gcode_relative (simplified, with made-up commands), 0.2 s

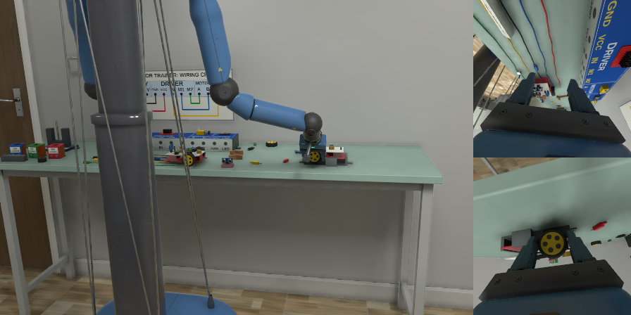R 350 -544 842, 71 0 -70, 1 100 0, 59. L 468 223 954, -8 -45 -89, 93 -35 9, 65. Base. Camera -1344 -645 1270, 94 23 -24, 23 -97 -3

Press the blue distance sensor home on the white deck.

T1 G91 G1 X-3.6 Y-0.1 Z9.8
